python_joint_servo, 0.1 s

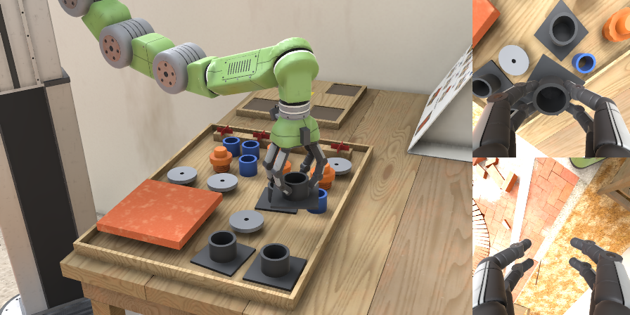R joints 39 49 25 30 131 132 22, 543 -588 926, 0 0 -100, 33 94 0, 61, tips 18 -39 146, 18 38 147, -18 38 147, -18 -38 147. L joints 24 47 19 41 127 138 11, 617 432 924, 0 0 -100, 4 100 0, 37, tips 19 26 146, 18 -27 146, -18 -26 146, -18 27 146. Torso joints 669. Base. Camera 1501 -105 1515, -81 37 -46, 44 90 -5
right.servo_j([0.681, 0.862, 0.438, 0.529, 2.282, 2.309, 0.378])
right.gripper.move(0.061)
right.move_thumb(0.018, -0.039, 0.146)
right.move_index(0.018, 0.038, 0.147)
right.move_middle(-0.018, 0.038, 0.147)
right.move_ring(-0.018, -0.038, 0.147)
left.servo_j([0.424, 0.829, 0.333, 0.723, 2.225, 2.415, 0.187])
left.gripper.move(0.037)
left.move_thumb(0.019, 0.026, 0.146)
left.move_index(0.018, -0.027, 0.146)
left.move_middle(-0.018, -0.026, 0.146)
left.move_ring(-0.018, 0.027, 0.146)
torso.move(0.669)
base.move(0.000, 0.000, 0.000)

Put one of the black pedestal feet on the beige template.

left.servo_j([0.432, 0.827, 0.298, 0.779, 2.186, 2.469, 0.524])
left.gripper.move(0.022)
left.move_thumb(0.019, 0.004, 0.138)
left.move_index(0.018, 0.004, 0.134)
left.move_middle(-0.018, 0.005, 0.134)
left.move_ring(-0.018, -0.004, 0.133)
